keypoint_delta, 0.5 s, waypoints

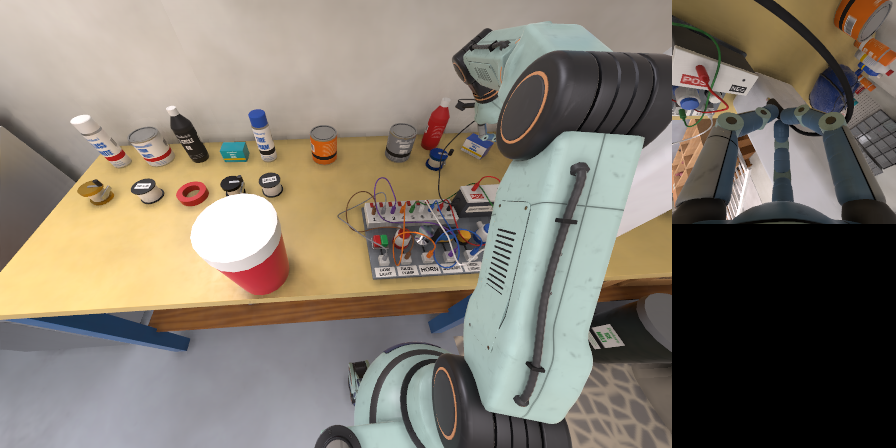R 475 370 573, 69 72 2, 71 -68 19, 5, tips 0 -16 148, 7 0 141, -7 0 141. Base. Head -5 55. Camera 639, 0 82 58, 100 0 0

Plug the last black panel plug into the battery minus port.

R552546485480510459474519437t500502499i485497491m515495490
